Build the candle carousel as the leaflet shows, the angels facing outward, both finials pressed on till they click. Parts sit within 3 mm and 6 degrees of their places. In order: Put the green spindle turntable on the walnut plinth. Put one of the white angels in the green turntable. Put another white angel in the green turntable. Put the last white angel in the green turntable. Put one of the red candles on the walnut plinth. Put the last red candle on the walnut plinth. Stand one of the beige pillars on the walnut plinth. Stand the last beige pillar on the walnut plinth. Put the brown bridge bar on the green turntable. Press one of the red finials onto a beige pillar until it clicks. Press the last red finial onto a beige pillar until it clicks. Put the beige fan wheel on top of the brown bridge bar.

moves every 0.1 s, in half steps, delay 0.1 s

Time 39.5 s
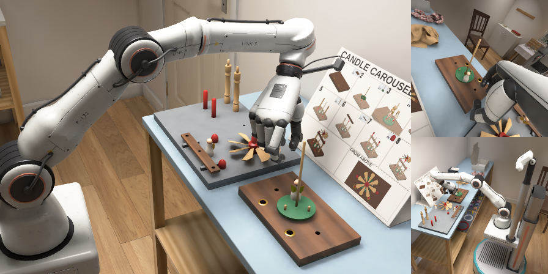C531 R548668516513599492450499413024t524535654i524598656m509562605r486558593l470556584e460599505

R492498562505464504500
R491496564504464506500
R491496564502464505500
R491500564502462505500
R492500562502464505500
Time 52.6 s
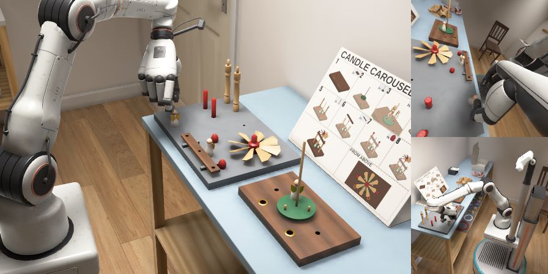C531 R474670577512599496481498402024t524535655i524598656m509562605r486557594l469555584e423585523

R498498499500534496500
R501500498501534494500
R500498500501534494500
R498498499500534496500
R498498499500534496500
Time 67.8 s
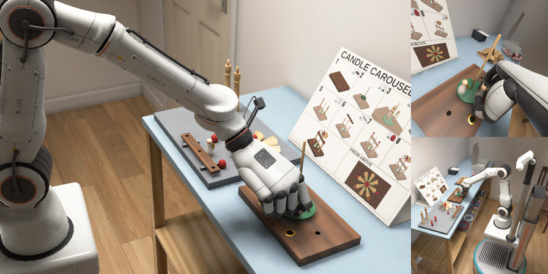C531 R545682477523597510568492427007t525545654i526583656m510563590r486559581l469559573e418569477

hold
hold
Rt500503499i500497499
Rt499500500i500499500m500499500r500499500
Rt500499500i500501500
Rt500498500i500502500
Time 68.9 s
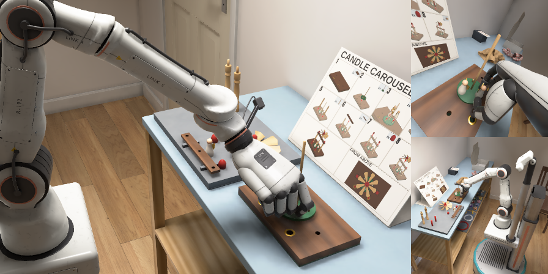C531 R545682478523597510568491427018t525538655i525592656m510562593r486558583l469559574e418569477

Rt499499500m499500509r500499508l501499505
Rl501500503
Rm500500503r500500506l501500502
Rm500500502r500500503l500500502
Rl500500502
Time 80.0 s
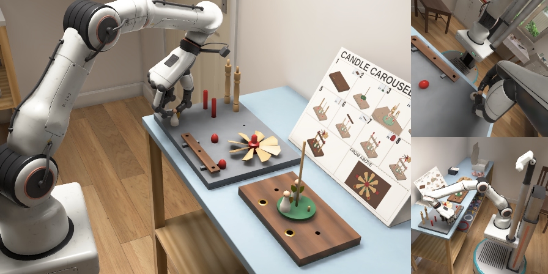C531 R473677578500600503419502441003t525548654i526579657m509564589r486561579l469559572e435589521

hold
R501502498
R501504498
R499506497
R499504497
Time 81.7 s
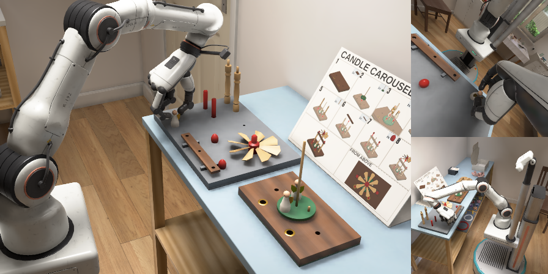C531 R473679579500600503419502441018t524538654i524592656m509562595r486560582l469558574e435589521

Rt500499500m500500508l501497505
Rr500500503l501498504
Rt500501500
Rm500500501r500500503l501500502
Rr500500503l501501502
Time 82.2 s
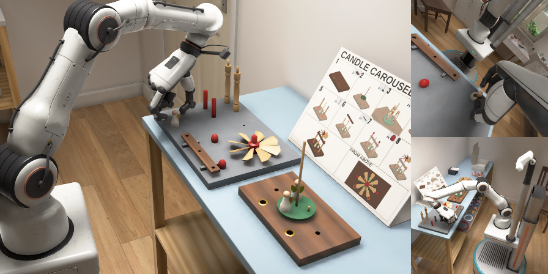C531 R473679579500600503419502441024t524535655i524598657m509562605r486558589l470554582e435589521

Rr500500503l500501502
Rr500500503
R499496497r500499502l500501501
R499482497500498500500
R499468497500494500500
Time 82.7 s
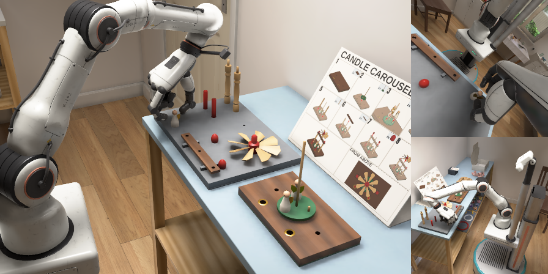C531 R473678578500600503420502441024t524535655i524598657m509562605r486557594l470555584e435589520

R498468499498486499500
R501474498497478497500
R499482497495472496500
R499486497495466496500
R500490500495466496500
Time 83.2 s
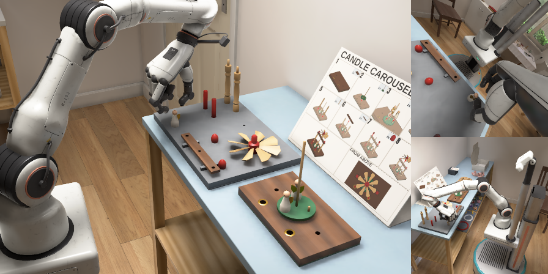C531 R474671578502600502432502426024t524535655i524598657m509562605r486557594l470556584e432589522

R501492498495466496500
R499494497495466496500
R499496497496466494500
R499496497496466494500
R497498497496466494500
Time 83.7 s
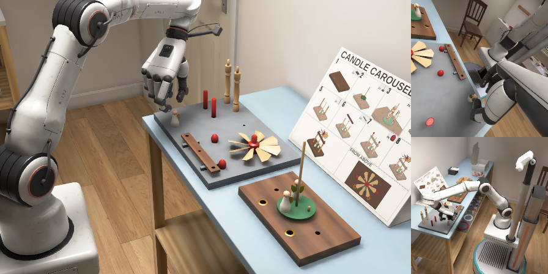C531 R474670578506600500460502408024t524535655i524598657m509562605r486557594l470556584e427587523

R498498499496466494500
R498498499498466495500
R497498497499466493500
R497496497499466493500
R497496497499468493500
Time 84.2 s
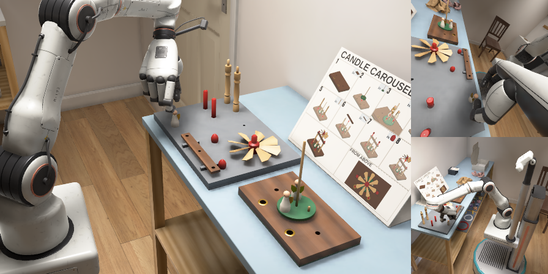C531 R474670578511599501493502400024t524535655i524598657m509562605r486557594l470556584e420582519

R499498497501468494500
R497498497501466494500
R497496497501466494500
R497496497501466494500
R500498496501468494500
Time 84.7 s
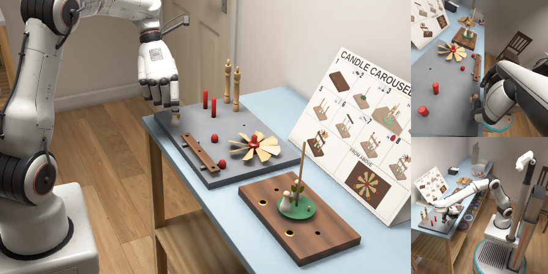C531 R474670578516599505525501403024t524535655i524598657m509562605r486557594l470556584e414577512

R500498496502466495500
R500496496502466495500
R501494494502468495500
R500496496502472496500
R500498496502476496500
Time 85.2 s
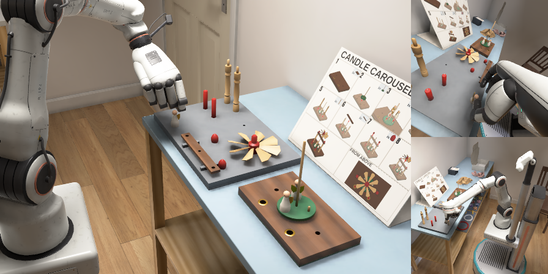C531 R475670578518598512554501416024t524535655i524598657m509562605r486557594l470556584e409572502

R500502496502482496500
R500508496501488498500
R502514496501492498500
hold
hold
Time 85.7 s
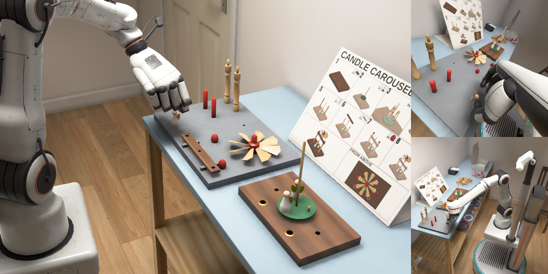C531 R475672577518597515565500424024t524535655i524598657m509562605r486557594l470556584e408571499

hold
hold
R499516497
R497532497
R497540497
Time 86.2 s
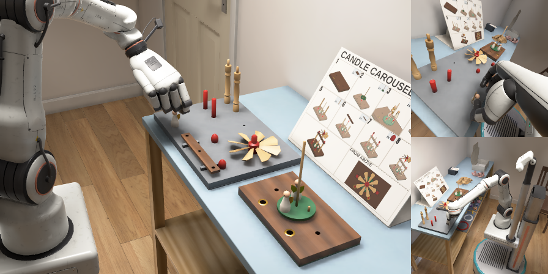C531 R475674577518597515565500424024t524535655i524598657m509562605r486557594l470556584e408571500

R499542497
R501538498
R501532498
R499522497
R499514497
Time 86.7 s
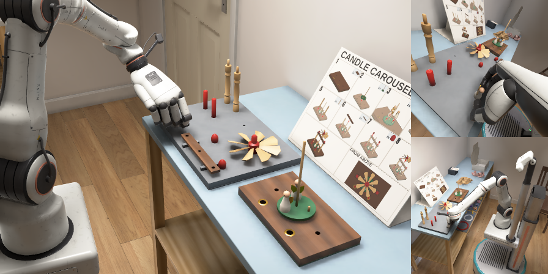C531 R475685577518597515565500424024t524535655i524598657m509562605r486557594l470556584e409573504

hold
hold
hold
Rt501506500i501495500
hold
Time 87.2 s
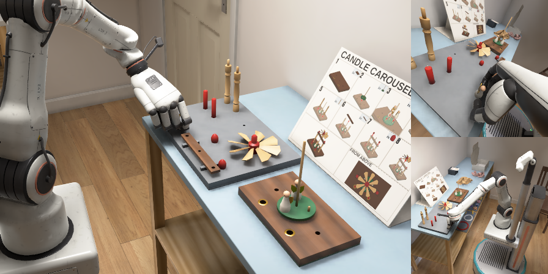C531 R475686577518597515565500424022t524536655i524597657m509562605r486557594l470556584e409573504

Ri501495500
Ri500495500
Rt500501500i500495500
Rt500502500i500495500
Rt500503500i501495500
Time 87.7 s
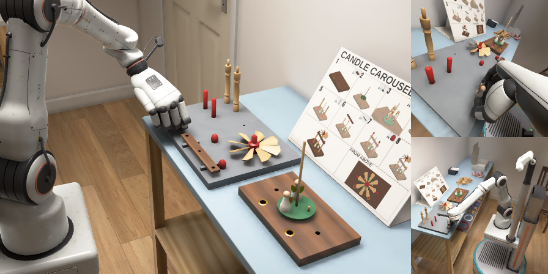C531 R475686577518597515565500424012t525542655i525588657m509562605r486557594l470556584e409573504

Rt500504500i501495500
Rt500504500i501495500
Rt500500499i500499499
Rt500502498i500497498m500500498r500500498l500500498
Rt501505497i501495496m500499495r500500496l501500496
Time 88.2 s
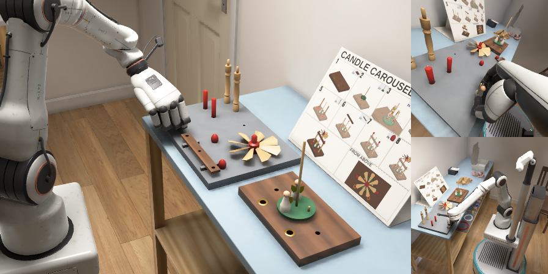C531 R475686577518597515565500424009t524543655i525585657m509562605r486557593l470556584e409573504

Ri501495497r500500496l501501496
Rt501506498i501494498m500500495r500500496l501501496
Rm500500495r500500496l501501497
Rm500500496r500500496l501501497
Rm500500496r500501496l500501497
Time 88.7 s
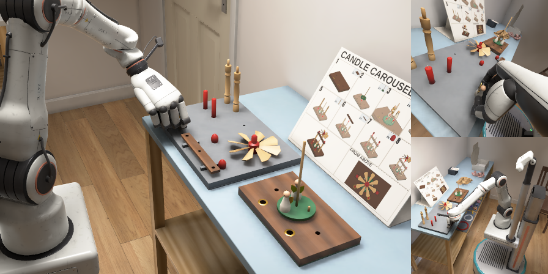C531 R475686577518597515565500424007t525544654i526584656m509561596r486557587l470557578e409573504

R499494497t500506498m500500496r500501496l500501497
R499484497m500500496r499501496l500501497
R501470498m500501497r499501497l500501497
R501454498
R501458498m500502498r500502498
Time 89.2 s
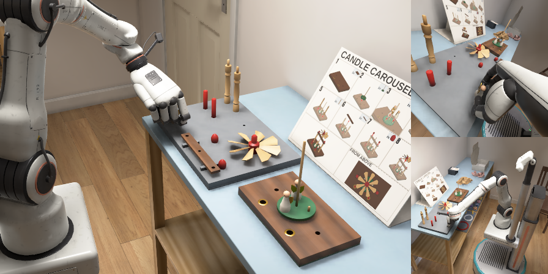C531 R475680577518597516565500424008t525544654i526584657m509562591r486558581l469559573e408572502

R499478497
hold
Rm500501499r499502499
hold
R501498498
hold
R503498499
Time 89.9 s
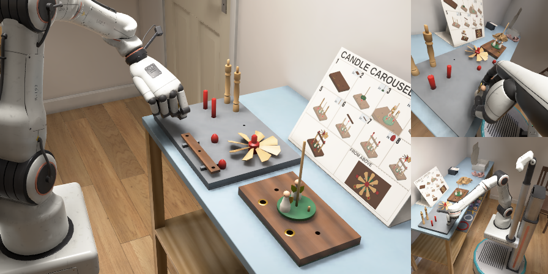C531 R475677577518597515565500424009t525544654i526584657m509564589r485561580l469559573e408572501

hold
hold
hold
R501480498
R503464493500498500500
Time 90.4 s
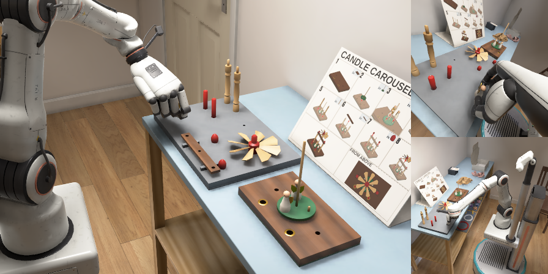C531 R475676577518597515565500424009t524544654i526584657m509564589r485561580l469559573e408571500

R518458475500490500500
R534462458500482500500
R545464443500472500500
R551468435500468500500
R554470432501466498500
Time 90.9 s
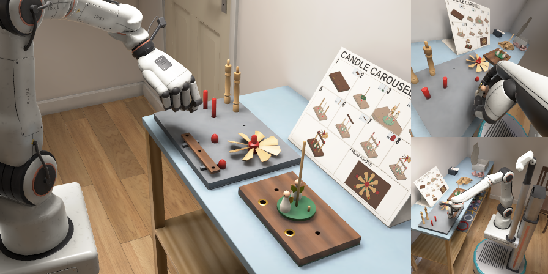C531 R485666566514597519579500438009t524544654i526584657m509564589r485561580l469559573e404568484

R554470432501464498500
R555470430499464497500
R555470430499466497500
R555470430499466497500
R554470432499466497500
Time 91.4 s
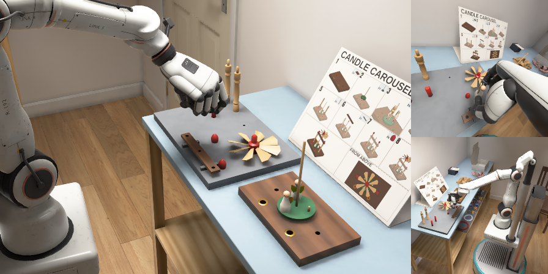C531 R500658548507597522595501469009t524544654i526584657m509564589r485561580l469559573e393567468

R552472438502468496500
R549472439502470496500
R545474443499474497500
R543476447499476497500
R542478451502476496500
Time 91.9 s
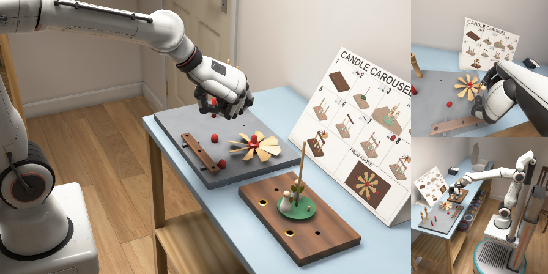C531 R512652533501597524600500497009t524544654i526584657m509564589r485561580l469559573e388568469

R542478451501476498500
R542478451499476497500
R541480453499476497500
R543478447501474498500
R548476442501472498500
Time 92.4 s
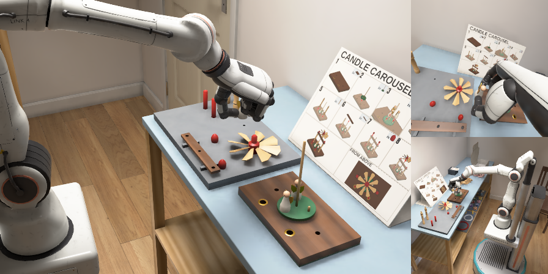C531 R524646520496597524598499522009t524544654i526584657m509564589r485561580l469559573e395567473

R549474439501468498500
R553472436501466498500
R555474435500466500500
R558472434500464500500
R556472433500464500500
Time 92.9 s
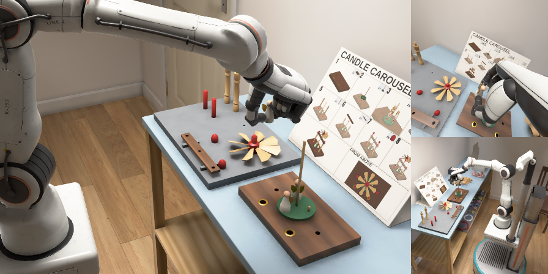C531 R539638503490597522585497552009t524544654i526584657m509564589r485561580l469559573e417569473

R554472434500466500500
R555476437500466500500
R555480435500466500500
R556496433500468500500
R557518431500472500500
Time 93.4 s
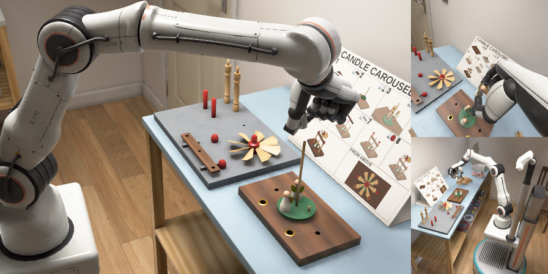C531 R554632484485597518564496576009t524544654i526584657m509564589r485561580l469559573e445580465

R543552447499482502500
R522584470499490502500
R502600490t502505499i501494497
R495602502
R493598506
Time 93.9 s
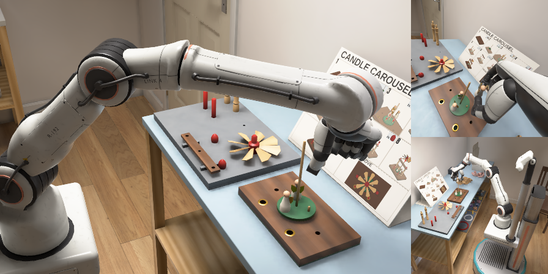C531 R560654477482597517557496582009t526544655i525584656m509564589r485561580l469559573e456589460

R493594506
R492578503
R495564502
R495548502501500498500
R495534502
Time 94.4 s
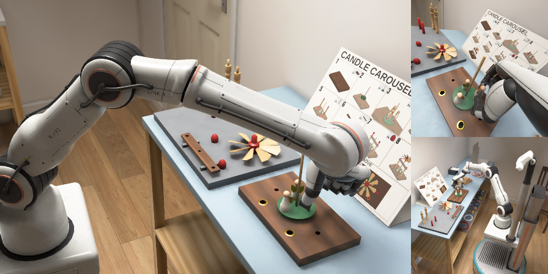C531 R559674477482597517557496582009t526544655i525584656m509564589r485561580l469559573e458591460

R497518501
R497504501
Rt499506498
hold
hold
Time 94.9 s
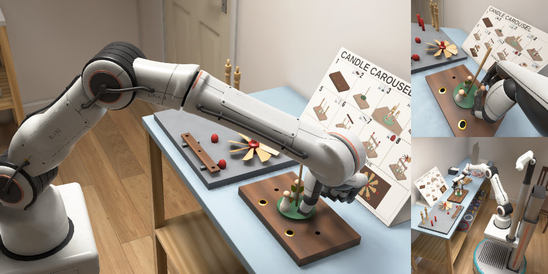C531 R559677478483597517557496582009t525544655i525584656m509564589r485561580l469559573e458591460

hold
hold
R497498503
hold
R497498501
hold
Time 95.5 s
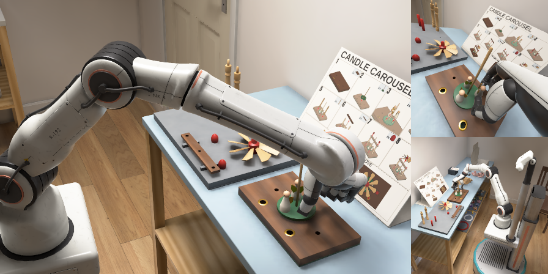C531 R559677478483597517557496582009t525544655i525584656m509564589r485561580l469559573e458591460

hold
R497500501497498501500
R496502500495496502500
R497504501
R498504499497498501500
R498504499
R497504501
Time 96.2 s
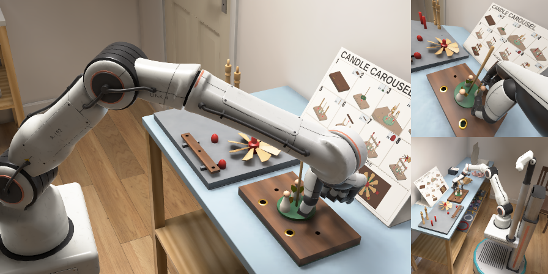C531 R558678478481597513555499584009t525544655i525584656m509564589r485561580l469559573e459591460

R497504501
R497504501
hold
hold
hold
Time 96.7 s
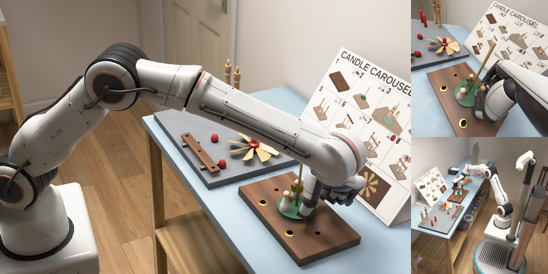C531 R558680478481597513555499584009t525544655i525584656m509564589r485561580l469559573e459592460

R500502500501498498500
R500508500
R498510499500498500500
R497508501
hold
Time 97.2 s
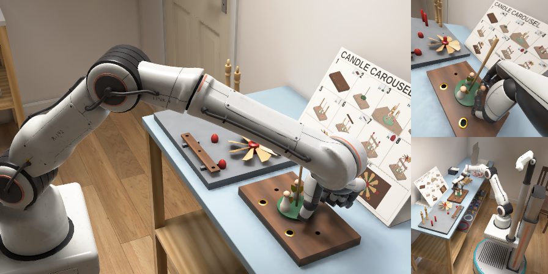C531 R559682478481597513554499584009t525544655i525584656m509564589r485561580l469559573e460592460

hold
R498498499
hold
Rt501505498i501496498
Rt500502500i500499500
Rt500499500i500501500
Rt500498500i500501500
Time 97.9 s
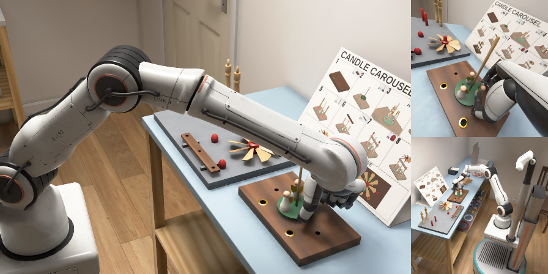C531 R559682478481597513554499584010t525544655i525585657m509564589r485561580l469559573e460593460

Ri500501499
Rt500498500i500502500
Rt500495500i499507500m500499503r500499502l500499502
Rt499493500i498510500m500499508r500500505l500498505
Rt499496500m500499508r500498505
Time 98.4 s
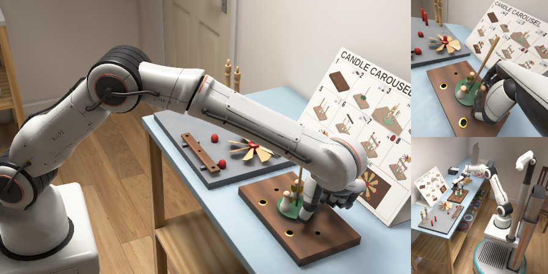C531 R559682478481597513554499584019t524538655i524593656m509563592r485560582l469558575e460593460

Rm500500509r500497509l501498507
Ri500501500m500499508r500498507l501499506
Rm500499507r500499506l501499506
Rr500500503l501500503
Rr500500502
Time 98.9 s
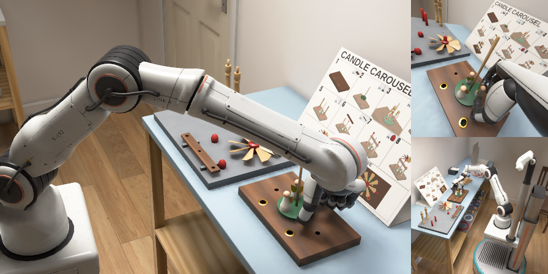C531 R559682478481597513554499584022t524536655i524597656m509562605r486557593l470556584e460593460

Rr500500501
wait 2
R504482500
R511464500
R516446509
R517438525
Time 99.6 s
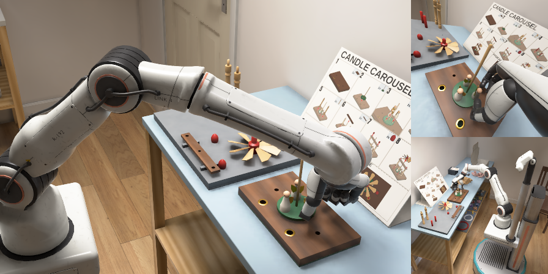C531 R561675478481597513554499584022t524536655i524597656m509562605r486557593l470556584e460593460

R517448556
R519464585
R519482600
R517492604
R513496602
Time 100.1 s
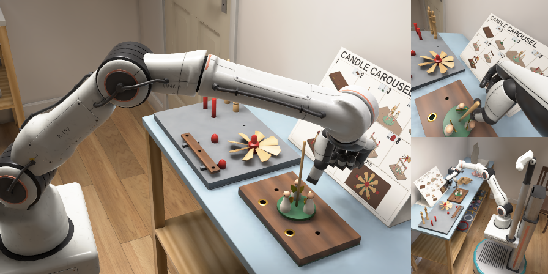C531 R566667500480597513553500585022t524536655i524597656m509562605r486557593l470556584e463594469

R510496605
R505496607501502498500
R499496605
R491496603500510496500
R484496605498518495500
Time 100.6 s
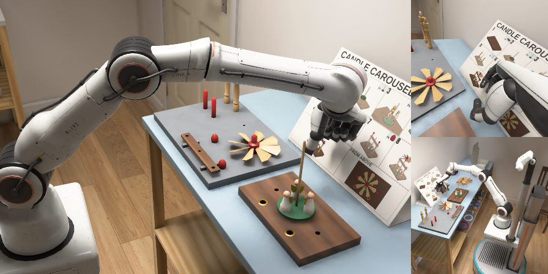C531 R567667529481597512556500583022t524536655i524597656m509562605r486557593l470556584e463594480

R472494601499528493500
R463494597497534492500
R452494592495534491500
R444494587495534491500
R438494580495534491500
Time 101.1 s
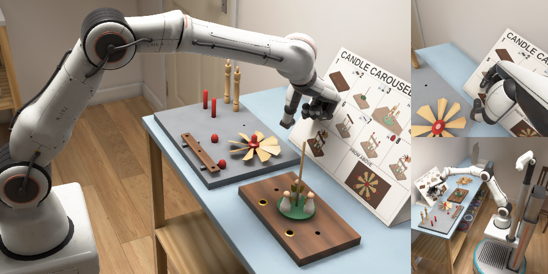C531 R557666555489598513578501563022t524536655i524597656m509562605r486557593l470556584e446582490

R436494570494532493500
R433496562494530495500
R432496553494526495500
R431496550495526498500
R430496548495526498500
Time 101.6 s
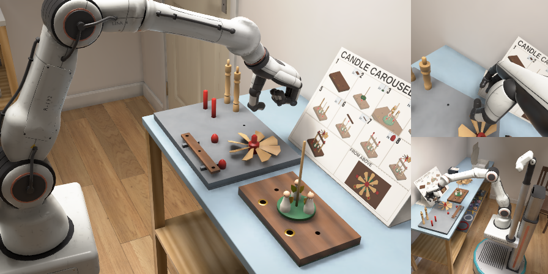C531 R540665572496599510592500538022t524536655i524597656m509562605r486557593l470556584e430575494

R429498545493526497500
R420498545492528499500
R412498546491532500500
R410496545491532500500
R416496541491532500500
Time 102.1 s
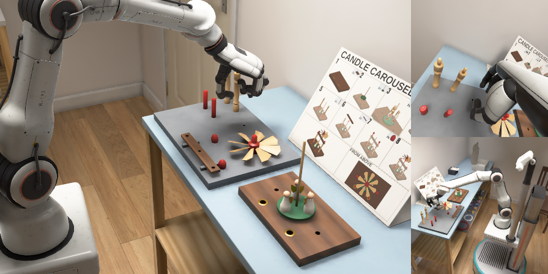C531 R518665585500600505599499510022t524536655i524597656m509562605r486557593l470556584e420573498

R428498534491528500500
R439502528492522503500
R457510518494514504500
R477518507497506503500
R492516499
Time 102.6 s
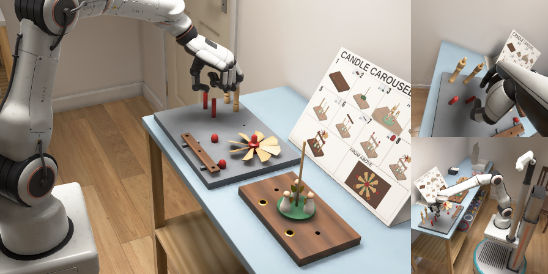C531 R504667591501600500600499492022t524536655i524597656m509562605r486557593l470556584e418574504

hold
R499500497
hold
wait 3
R500498496
hold
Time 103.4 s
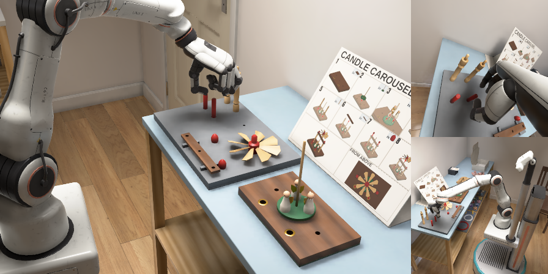C531 R504668591500600500600500492022t524536655i524597656m509562605r486557593l470556584e418574504

hold
Rt500501500
R497508497t501505500i501495500
R495518496
R495526496i500496500
R497528497t500499500i499500500
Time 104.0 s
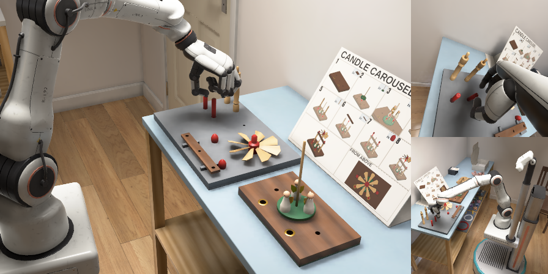C531 R504671591500600500600500492015t525541655i525592656m509562605r486557593l470556584e418575505

R499526497t499499499i500498499m500500499r500500499l500500499
R499520497t500499500i500499500m500500501r500500501l501500500
R499514497t500501500m499500500r500500501
R499508497t500504499i500497499m500500498r500500498l501500499
R499504497t500501500i500499500m500500501r500499500l500500501
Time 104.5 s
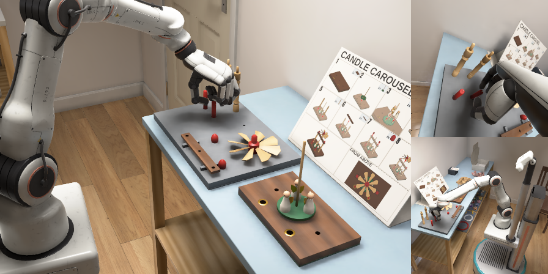C531 R504677591500600500600500492015t524541654i524591656m509562605r486557594l470556584e419575506

Rt500501500m500500501r500500501l500500501
Ri500501501r500500501l500500501
hold
Rt500502500i500497500
Rt500505500i500495500
Ri500495500
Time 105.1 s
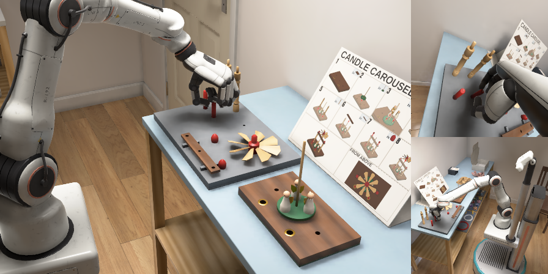C531 R504678591500600500600500492009t524545654i525588657m509561605r486557594l470556585e419575506

Ri501495500
Rt500502500i501494499
Rt500502500i501494499
Rt500503500i500495500
Rt500499500i499500500
